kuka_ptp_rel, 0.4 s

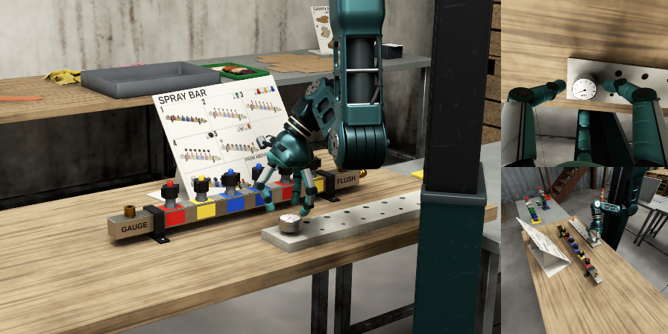R joints 68 -20 125 41 -103 97, 211 -137 86, 0 0 -100, -91 -42 0, 66, tips 0 -42 152, 36 21 152, -35 20 153. Torso joints 823. Base. Camera -82 1456 647, 22 -93 -28, -97 -23 0

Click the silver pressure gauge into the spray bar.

PTP_REL {A1 0.51, A2 -0.36, A3 -6.14, A4 -0.77, A5 4.60, A6 -4.70}
GRIP(46.2)
SET_thumb({thumb_x 0.0, thumb_y 11.3, thumb_z 0.0})
SET_index({index_x -10.1, index_y -5.6, index_z 0.2})
SET_middle({middle_x 10.4, middle_y -5.8, middle_z 0.1})
